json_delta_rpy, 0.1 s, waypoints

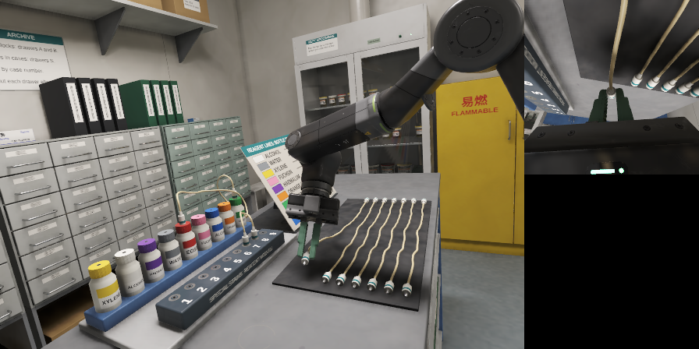R 603 -34 60, -1 60 -80, -96 -23 -17, 13. Base. Camera 331 519 356, 53 -82 -19, -85 -52 -13

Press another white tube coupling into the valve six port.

{"arm": {"position": {"x": 4.9, "y": 0.6, "z": 8.6}, "rotation": {"roll": -3.4, "pitch": -3.2, "yaw": 3.1}, "grip": 0.00}, "base": {"forward": 0.4, "left": 0.5, "turn_left": 0.0}}
